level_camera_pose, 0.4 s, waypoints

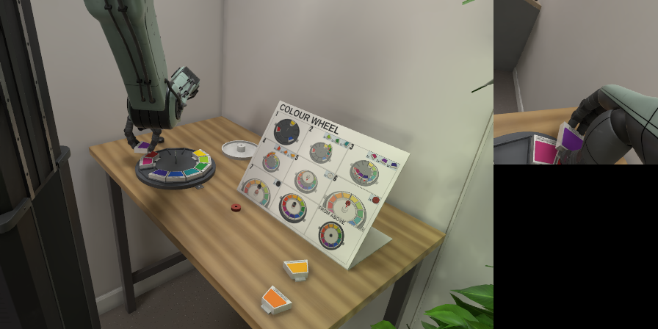R -312 534 1105, -9 100 4, -98 -9 15, 35, tips 20 27 148, 31 81 150, 8 81 150, -14 52 67. Base. Camera 615, 2 47 88, 100 -5 0
R422634526491600504402491515035t500500500i500500500m500500500r500500500 B500500500

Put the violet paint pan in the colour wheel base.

R427633515485599497407485465021t501516496i498493499m499492498
